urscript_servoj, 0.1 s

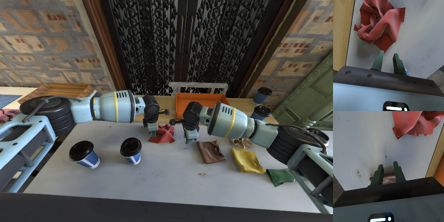R joints 87 23 -84 90 69 -87 -34, 487 -90 91, -1 0 -100, 99 17 -1, 28. L joints 101 22 -102 84 83 -74 -13, 515 95 98, 0 0 -100, -97 -23 0, 27. Torso joints 461. Base. Head 3 45. Camera 160 4 631, 71 4 -71, 5 -100 0
servoj([1.5138, 0.4079, -1.4705, 1.5628, 1.2113, -1.5109, -0.5914]) # right
rq_move(190) # right
servoj([1.7546, 0.3783, -1.7738, 1.4645, 1.4490, -1.2980, -0.2212]) # left
rq_move(192) # left
set_torso([0.461])
set_base([0.000, 0.000, 0.0000])
set_head([0.0536, 0.7862])

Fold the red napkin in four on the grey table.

servoj([1.5040, 0.3430, -1.4784, 1.4862, 1.1969, -1.4948, -0.6166]) # right
servoj([1.7421, 0.3984, -1.7810, 1.4613, 1.4398, -1.2822, -0.3976]) # left
